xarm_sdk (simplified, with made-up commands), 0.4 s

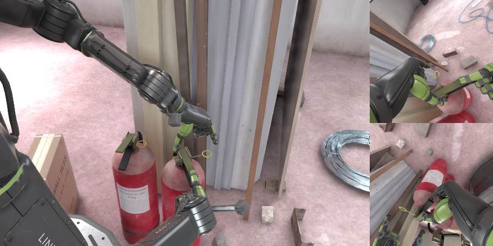R 465 -42 383, 51 86 -5, -1 -6 -100, 27, tips 16 10 124, 18 59 123, 6 45 63, -10 43 56, -22 42 51. L 520 15 452, 0 1 -100, -95 32 0, 69, tips 15 10 123, 15 -104 124, 6 -44 74, -10 -40 66, -22 -39 60. Camera 77 -519 1060, 48 63 -61, 80 -60 1
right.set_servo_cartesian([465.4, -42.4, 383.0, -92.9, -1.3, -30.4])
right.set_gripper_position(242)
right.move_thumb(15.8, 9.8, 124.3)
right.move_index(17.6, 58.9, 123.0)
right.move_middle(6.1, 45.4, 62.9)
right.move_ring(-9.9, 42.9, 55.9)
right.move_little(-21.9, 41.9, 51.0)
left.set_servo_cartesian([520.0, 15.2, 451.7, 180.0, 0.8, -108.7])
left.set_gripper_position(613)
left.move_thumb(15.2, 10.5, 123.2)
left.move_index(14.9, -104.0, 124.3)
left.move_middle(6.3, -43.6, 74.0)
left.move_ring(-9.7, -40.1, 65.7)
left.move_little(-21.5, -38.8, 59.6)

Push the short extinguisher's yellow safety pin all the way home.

right.set_servo_cartesian([463.5, -45.1, 373.4, -94.4, -1.1, -30.4])
right.set_gripper_position(107)
right.move_thumb(17.9, 47.8, 116.3)
right.move_index(20.1, 40.8, 114.0)
right.move_middle(6.1, 45.5, 62.9)
right.move_ring(-10.0, 43.1, 55.7)
right.move_little(-21.4, 41.5, 51.0)
left.set_servo_cartesian([520.7, 14.5, 451.3, 179.9, 0.8, -108.7])
left.set_gripper_position(614)
left.move_thumb(15.1, 10.5, 123.1)
left.move_index(15.1, -103.4, 124.3)
left.move_middle(6.3, -43.6, 73.6)
left.move_ring(-9.8, -40.2, 65.8)
left.move_little(-21.1, -38.9, 59.3)
